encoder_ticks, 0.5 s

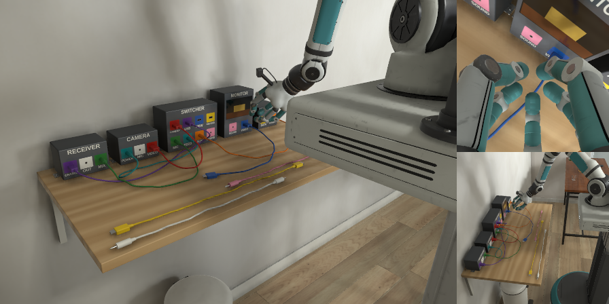R joints 31 45 112 -67 -33 149, 642 -203 1018, 71 16 -69, -14 -92 -36, 25, tips 0 -21 147, 19 -6 147, 12 16 147, -12 16 146, -19 -6 146. Torso joints 862. Base. Camera -161 588 1336, 71 -59 -38, -63 -77 1
2402,2564,3320,1286,1669,3746,25,0,-21,147,19,-6,147,12,16,147,-12,16,146,-19,-6,146,862,0,0,2048

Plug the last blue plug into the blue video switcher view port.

2398,2523,3394,1075,1588,3686,26,0,-21,147,19,-6,147,12,16,147,-12,16,147,-20,-7,146,862,0,0,2048
